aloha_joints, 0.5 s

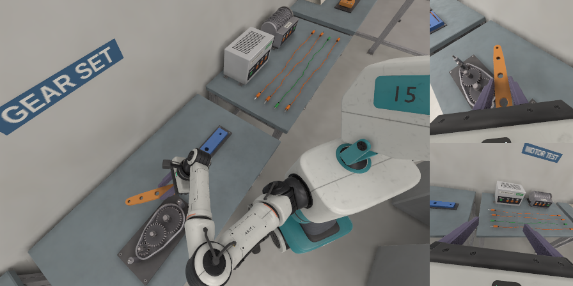R joints 96 97 -28 141 -66 82 31, 329 -273 363, 80 27 -54, 37 -92 8, 128. L joints 40 123 -43 132 -109 87 110, 256 608 157, 5 64 -76, 100 -7 0, 39. Torso joints 331. Base. Camera -22 482 922, 47 -17 -87, -35 -94 -1
[0.696, 2.149, -0.754, 2.304, -1.905, 1.512, 1.918, 0.31, 1.679, 1.693, -0.494, 2.457, -1.159, 1.426, 0.533, 1.00, 0.331, 0.000, 0.000, 0.000]

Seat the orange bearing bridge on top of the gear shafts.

[0.691, 2.235, -0.908, 2.111, -1.789, 1.619, 2.144, 0.00, 1.679, 1.695, -0.496, 2.457, -1.159, 1.424, 0.531, 1.00, 0.331, 0.000, 0.000, 0.000]
